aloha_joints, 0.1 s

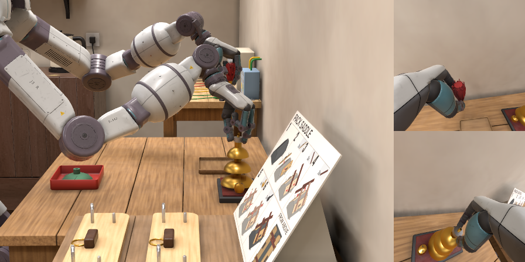R joints 61 11 -23 91 -11 -104 59, 829 -194 180, 0 0 -100, 69 -73 0, 9, tips 11 38 152, 23 78 155, 9 56 79. L joints 71 31 -31 96 43 -76 46, 859 142 305, 5 -40 -91, -100 -9 -1, 0, tips 22 -44 152, 24 -74 154, 9 -56 78. Torso joints 466. Base. Camera 491 -1942 590, 12 97 -22, 99 -12 0
[1.239, 0.542, -0.549, 1.667, 0.752, -1.330, 0.809, 0.00, 0.022, -0.044, 0.152, 0.024, -0.074, 0.154, 0.009, -0.056, 0.078, 1.064, 0.192, -0.404, 1.591, -0.193, -1.823, 1.028, 0.08, 0.011, 0.038, 0.152, 0.023, 0.078, 0.155, 0.009, 0.056, 0.079, 0.466, 0.000, 0.000, 0.000]

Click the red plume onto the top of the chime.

[1.238, 0.542, -0.548, 1.667, 0.753, -1.330, 0.808, 0.00, 0.025, -0.064, 0.145, 0.027, -0.055, 0.147, 0.009, -0.056, 0.078, 1.067, 0.190, -0.406, 1.587, -0.192, -1.823, 1.027, 0.08, 0.012, 0.036, 0.152, 0.023, 0.078, 0.155, 0.009, 0.056, 0.078, 0.466, 0.000, 0.000, 0.000]
